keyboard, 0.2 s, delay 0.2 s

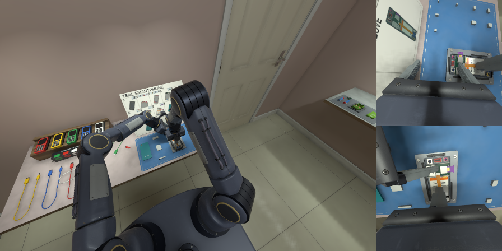R -78 705 455, 0 100 0, 91 0 41, 0. L -132 712 550, 56 81 19, 41 -7 -91, 96. Base. Head -24 50. Camera 736, 0 76 64, 100 0 0

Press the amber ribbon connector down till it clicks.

R> f5 L> x1
